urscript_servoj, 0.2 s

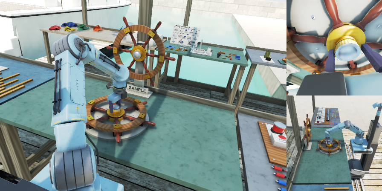R joints -41 49 -45 96 24 62 63, 589 115 72, 0 0 -100, -98 18 0, 63. Torso joints 526. Base. Camera -251 -288 651, 84 26 -48, 34 -94 8
servoj([-0.7107, 0.8468, -0.7841, 1.6826, 0.4267, 1.0847, 1.1030])
rq_move(33)
set_torso([0.526])
set_base([0.000, 0.000, 0.0000])

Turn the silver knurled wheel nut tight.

servoj([-0.6555, 0.8006, -0.6474, 1.6755, 0.3204, 1.0274, 0.7777])
set_base([0.000, 0.000, -0.0003])
